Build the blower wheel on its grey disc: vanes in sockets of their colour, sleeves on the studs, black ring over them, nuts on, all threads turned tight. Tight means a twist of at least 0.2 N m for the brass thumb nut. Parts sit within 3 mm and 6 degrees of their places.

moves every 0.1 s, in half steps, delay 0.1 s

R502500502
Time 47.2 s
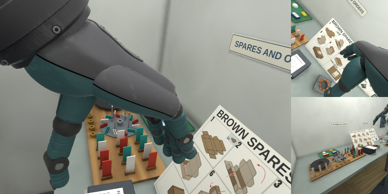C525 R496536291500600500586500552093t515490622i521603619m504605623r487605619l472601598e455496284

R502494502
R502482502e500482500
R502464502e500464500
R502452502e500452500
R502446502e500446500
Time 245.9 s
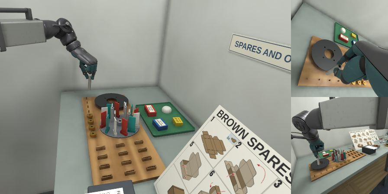C525 R440582464495600500600505492000t516542621i515565622m507533572r492528565l484531557e402532442

R563472415499518502500
R564480414500518500500
R564484414500518500500
R564488414500518500500
R564492414500518500500
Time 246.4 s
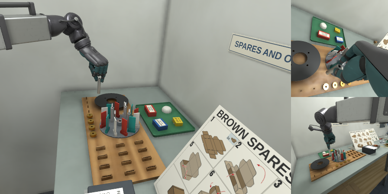C525 R457576442494600501597506476000t516542622i515565622m507533571r492528565l484531557e415526426

R564494414500518500500
R563494417497516501500
R559496422497514501500
R551498432500512500500
R542500443500510500500
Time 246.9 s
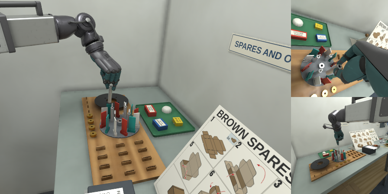C525 R471575423493600502593507464000t516542622i515565622m507533571r492528565l484531557e429524411

R531502459498508499500
R522502472
R512502485
hold
hold
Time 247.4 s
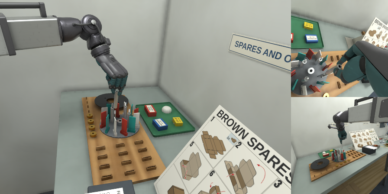C525 R478575413493600502591507459000t516542622i515565622m507533571r492528565l484531557e435524404

hold
R503500499
R503500499501502498500
R498504499501502496500
R494508500505500493500
R496510499
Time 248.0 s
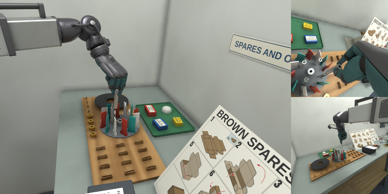C525 R478576413495600503591505458000t516542622i515565622m507533571r492528565l484531557e434525404

R498512499
R502512501
R502512501
R503510499
R503510499
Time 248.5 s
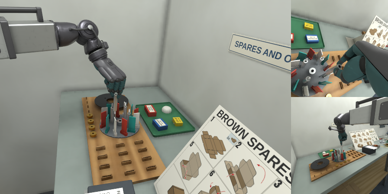C525 R477579413497600504591504458000t516542622i515565622m507533571r492528565l484531557e432527403

hold
hold
hold
R501514498t501513494r500501498
R501528498
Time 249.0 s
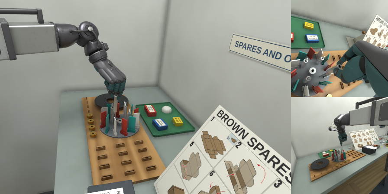C525 R477580413497600504591504458000t516542622i515565622m507533571r492528565l484531557e433529403

R503542499
R502550501
R503556499
R503554499
R503548497
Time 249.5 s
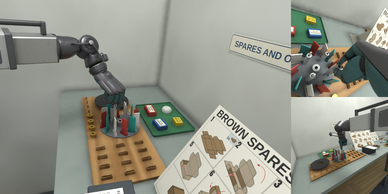C525 R477590413497600504591504459000t516541621i516564622m507533571r492529565l484531557e432537403

R503542497i501490498
R503532497
R503524497
hold
R503504497
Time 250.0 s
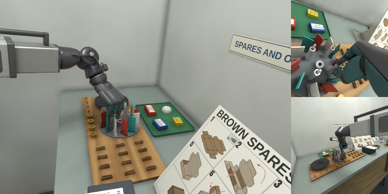C525 R477600413497600504591504459000t516541621i515564622m507532570r492529565l484531557e432545404

hold
hold
R503500499
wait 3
Rt501509497i501494499l500501500
Rt500501500i500499500r500500499l500501500
Rt500499500i500501500r500500501l500500501
Rr500500501l500499501
Rt500500499i500501500
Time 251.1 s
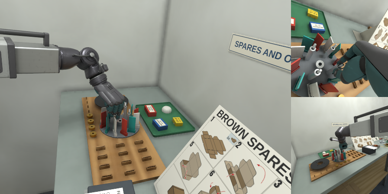C525 R477600413497600504591504458000t516539622i515565623m507532570r492529565l483531556e432546404

Rt500500499i500501500r500500499
Rt500497499i500504500r500500499
Ri500503500
Ri500501500
Rt500495501m500500503r500500503l500500504
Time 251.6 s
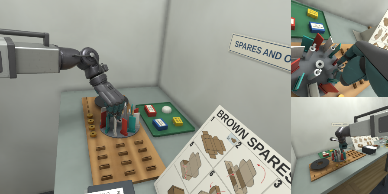C525 R477600413497600504591504458000t516537621i515568623m507532570r493529565l483530557e433546404

Rt500493501m500502511r499501506l500501508
Rm500501508l500500506
Rt499496500l500501508
Ri499499500m499501506r500501503
Rr500501503l500501505
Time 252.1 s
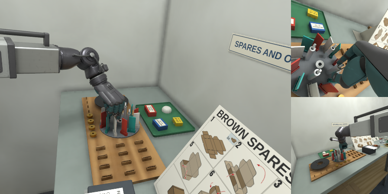C525 R477600413497600504591504458006t515530622i516568623m507533579r492530572l482531564e433546404

R503494499i500499500r500501503l500502504
R503476499m500501503r499501503l500501502
R500456504t500497500i500503500m500501502l500501502
R496436516t500493500i500506500m500501502
R487432533t500490500i500509500m500502501
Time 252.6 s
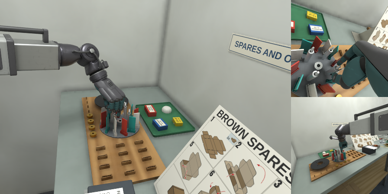C525 R477595413497600504591504458008t515528622i515567623m506535585r491532577l482532569e432542404

R476446560498498499500t500489500i500511500m500501501
R470468583t500489500i500511500
R465488594t500489500i500511499
R464500596498500499500t500489500i500510499
R464506597498498499500
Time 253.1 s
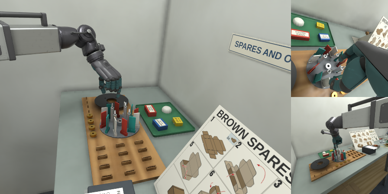C525 R470584430498600503591503459032t515512622i515583623m506536587r491532578l481532570e427532418

R464510597i500504500
R464516596500498500500
R465522594
R466530592498498499500
R469540584
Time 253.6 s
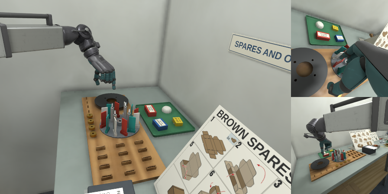C525 R460587455499600501592501460043t515505622i515590622m506536587r491532578l481532570e420535442

R473550573
R478556556
R485558537500498500500
R494550521
R498540510
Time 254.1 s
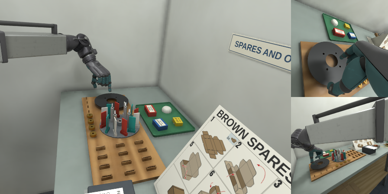C525 R453600473500600500592500461043t515505622i515590622m506536587r491532578l481532570e415547458

R499528502
R501514498
hold
hold
R502514501
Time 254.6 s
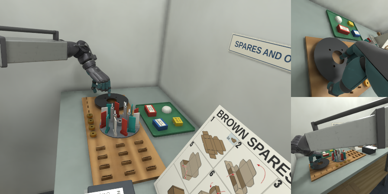C525 R453607474500600500592500461043t515505622i515590622m506536587r491532578l481532570e414552460

R501528503
R500530500
R501524498
R501514498
hold
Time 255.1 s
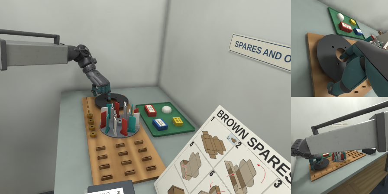C525 R453612474500600500592500461043t515505622i515590622m506536587r491532578l481532570e414557460

hold
Rt500503500i500497500
Rt500504500i500495501
R503500499i500497500
Ri500496500
Rt500502500i500496500
Ri499496500
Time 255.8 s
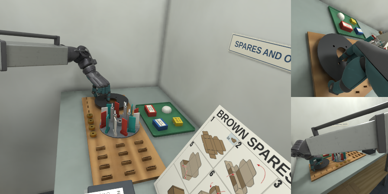C525 R453613474500600500592500461036t515509622i515585623m506536587r491532578l481532570e414558460

Rt500502500i499494500
Rt500502500i500491500
Rt500503500i500497500
Rt501508499i501491500m500500499r500499499l501500500
Rt501518498i502482499m500498496r500499496l501499497
Rt502524495i503473496l502499496
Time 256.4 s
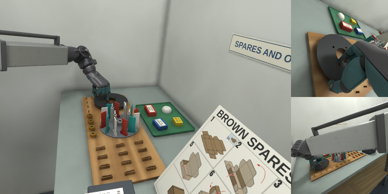C525 R453613474499600500592500461032t515511622i515580623m506536587r491532578l482532570e414558460

Rm500498496r500499496
Rt502525495i503472496m500498496r500499496l502500496
Rm500498496r500499496l502500496
Ri502473495m500499496r500499496l501500496
Rm500499496r500499496l501499496
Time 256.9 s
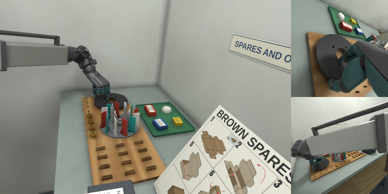C525 R453613474499600500592500461028t515512622i516579623m506533580r491530572l483531563e414557460

R503490499m501499496r500499496l500500496
R503472499m501499496r500499496
R506452491m500499496r500500496l500500498
R508434480t501525494m500500497r500500496
R515426461500502500500
